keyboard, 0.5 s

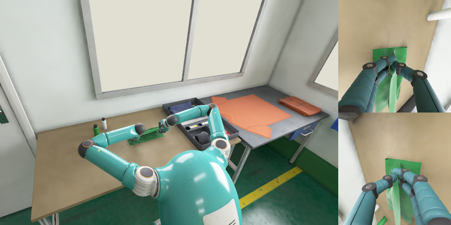R 2 870 1078, -32 77 55, 38 64 -67, 0, tips 0 -1 144, 12 3 146, -12 3 148. L -193 869 967, -31 77 56, -37 -64 67, 0, tips 0 0 143, 12 -4 148, -12 -4 148. Base. Camera 1727, 5 55 83, 100 -8 0

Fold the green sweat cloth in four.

R> d9 f25 s15 L> d9 f26 s16
